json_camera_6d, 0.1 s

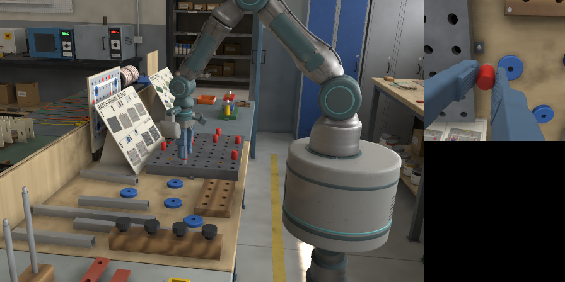R -104 49 1445, -2 95 30, -39 27 -88, 22. Base. Camera 598, 2 -95 -31
{"arm": {"position": [-0.104, 0.049, 1.445], "rotation": [0.921, 0.134, -0.367, -0.390, 0.267, -0.881], "gripper": 0.022}, "base": [0.000, 0.000, 0.000]}

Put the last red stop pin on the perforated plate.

{"arm": {"position": [-0.121, 0.037, 1.495], "rotation": [0.921, 0.140, -0.364, -0.389, 0.276, -0.879], "gripper": 0.012}, "base": [0.000, 0.000, 0.000]}
